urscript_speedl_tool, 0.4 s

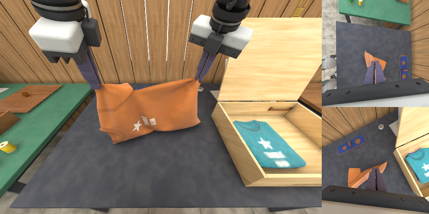R 141 180 364, 0 94 35, 84 19 -51, 3. L -189 157 276, -20 94 29, -13 -32 94, 4. Base. Head 0 42. Camera 1287, 0 67 74, 100 0 0

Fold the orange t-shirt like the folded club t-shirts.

speedl(in_tool([-0.083, 0.047, 0.023, -0.09, -0.18, -0.31]), a=5) # right
rq_move(255) # right
speedl(in_tool([0.010, -0.095, 0.055, 0.17, -0.10, 0.10]), a=5) # left
rq_move(242) # left
set_base([0.000, 0.000, 0.000])
set_head([0.00, 0.00])
